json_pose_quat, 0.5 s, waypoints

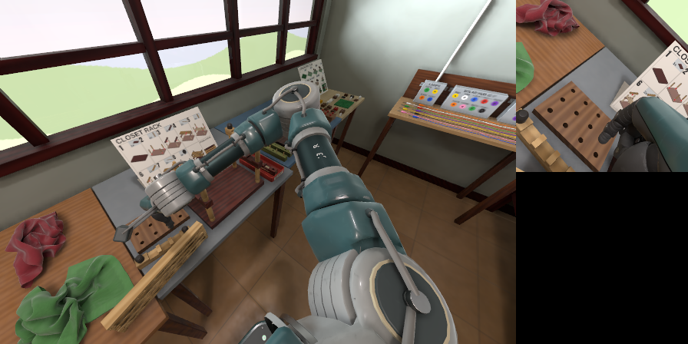R 507 -34 200, 6 2 -100, 96 27 6, 26, tips 15 18 124, 15 75 126, 6 44 74, -10 40 66, -21 39 59. Base. Camera 114 -59 669, 53 -48 -70, -67 -74 0
{"arm": {"position": [0.507, -0.034, 0.200], "rotation": [0.017, 0.605, 0.796, 0.024], "gripper": 0.026, "thumb": [0.015, 0.018, 0.124], "index": [0.015, 0.075, 0.126], "middle": [0.006, 0.044, 0.074], "ring": [-0.010, 0.040, 0.066], "little": [-0.021, 0.039, 0.059]}, "base": [0.000, 0.000, 0.000]}

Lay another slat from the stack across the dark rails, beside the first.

{"arm": {"position": [0.447, 0.037, 0.122], "rotation": [0.016, 0.605, 0.796, 0.024], "gripper": 0.025, "middle": [0.006, 0.043, 0.073], "ring": [-0.010, 0.041, 0.065]}}
